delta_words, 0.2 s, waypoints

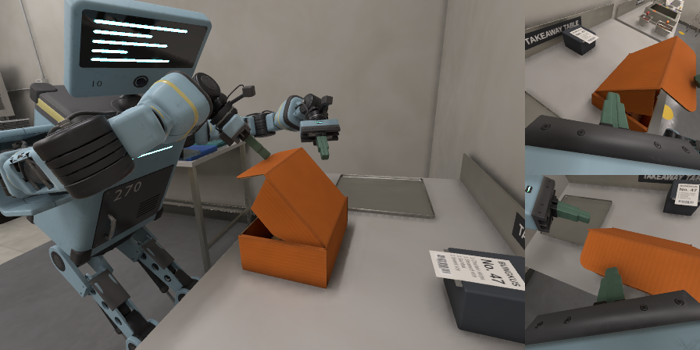R -7 154 675, 66 75 7, 11 -1 -99, 0. L 159 184 742, -1 56 -83, -100 -2 1, 0. Base. Camera 376, -2 30 95, 100 8 0

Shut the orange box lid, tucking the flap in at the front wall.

R right 1 near 1 open 1 L left 15 down 14 near 60 tipnear 1 cw 6 open 1 B500500500
